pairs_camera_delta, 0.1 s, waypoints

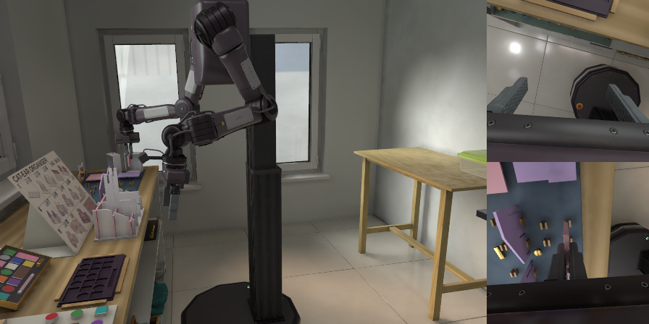R -574 -26 1786, 3 97 23, 98 -7 17, 4. L -211 132 1010, -13 98 16, -34 -20 92, 110. Base. Camera 1251, -3 -97 -22

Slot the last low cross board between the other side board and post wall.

R: position x=-1 y=-8 z=-2 rotation rx=-0.5 ry=+0.0 rz=+0.1 grip=-4 | L: position x=+0 y=+0 z=+0 rotation rx=-0.1 ry=+0.2 rz=+0.1 | base forward=+0 left=+0 turn_left=+0.0
